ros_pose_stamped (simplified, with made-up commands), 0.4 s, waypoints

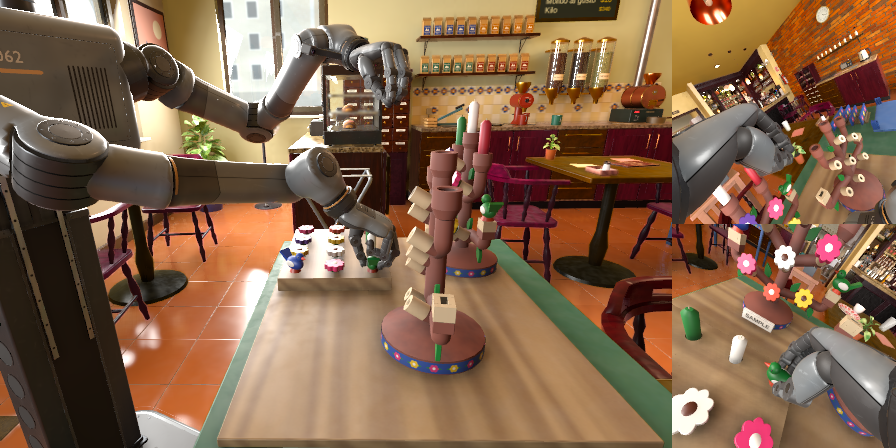R 596 240 67, -6 17 -98, 92 39 0, 16, tips 16 31 124, 25 64 125, 6 62 124, -13 41 60. L 620 258 374, 40 -35 -85, -81 30 -51, 0, tips 16 -41 123, 24 -52 125, 6 -50 124, -13 -41 61. Base. Camera 824 -410 369, -41 86 -31, 91 42 -2
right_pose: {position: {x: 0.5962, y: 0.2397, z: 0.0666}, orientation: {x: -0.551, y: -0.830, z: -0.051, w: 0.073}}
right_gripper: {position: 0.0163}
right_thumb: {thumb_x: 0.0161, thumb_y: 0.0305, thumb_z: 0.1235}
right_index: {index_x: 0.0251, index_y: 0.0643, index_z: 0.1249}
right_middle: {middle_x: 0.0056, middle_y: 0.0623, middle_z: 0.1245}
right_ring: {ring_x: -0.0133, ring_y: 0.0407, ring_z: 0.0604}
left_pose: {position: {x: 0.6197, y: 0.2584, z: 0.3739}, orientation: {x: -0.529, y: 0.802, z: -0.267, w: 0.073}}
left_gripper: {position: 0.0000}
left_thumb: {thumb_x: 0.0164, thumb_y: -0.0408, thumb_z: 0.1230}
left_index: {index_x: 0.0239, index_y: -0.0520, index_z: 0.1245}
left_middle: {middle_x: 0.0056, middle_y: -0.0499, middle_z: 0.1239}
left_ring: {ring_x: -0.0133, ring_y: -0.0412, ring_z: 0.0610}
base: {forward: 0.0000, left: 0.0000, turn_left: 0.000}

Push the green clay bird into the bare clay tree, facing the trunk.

right_pose: {position: {x: 0.5960, y: 0.2389, z: 0.0903}, orientation: {x: -0.551, y: -0.830, z: -0.051, w: 0.073}}
right_gripper: {position: 0.0015}
right_thumb: {thumb_x: 0.0206, thumb_y: 0.0635, thumb_z: 0.1094}
right_index: {index_x: 0.0242, index_y: 0.0472, index_z: 0.1189}
right_middle: {middle_x: 0.0056, middle_y: 0.0481, middle_z: 0.1179}
right_ring: {ring_x: -0.0133, ring_y: 0.0417, ring_z: 0.0569}
left_pose: {position: {x: 0.6209, y: 0.2569, z: 0.3745}, orientation: {x: -0.530, y: 0.802, z: -0.268, w: 0.074}}
left_thumb: {thumb_x: 0.0165, thumb_y: -0.0440, thumb_z: 0.1219}
left_index: {index_x: 0.0239, index_y: -0.0497, index_z: 0.1237}
left_middle: {middle_x: 0.0056, middle_y: -0.0489, middle_z: 0.1236}
left_ring: {ring_x: -0.0133, ring_y: -0.0412, ring_z: 0.0611}
